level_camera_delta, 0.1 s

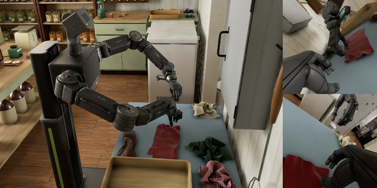R 154 865 1275, 4 100 4, 53 -6 85, 28, tips 12 19 105, 20 60 106, 5 60 105, -9 34 55, -18 32 50. L 177 810 1436, 8 95 -30, -27 31 91, 27, tips 12 -20 104, 20 -59 105, 5 -59 105, -8 -34 56, -18 -33 50. Base. Camera 1675, -1 47 88, 100 3 0

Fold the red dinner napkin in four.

R514497498505525496501t500499500i500500500m500501500r500500500l500500500 L500500500500500500499t500500500i500500500m500500500r500500500l500500500
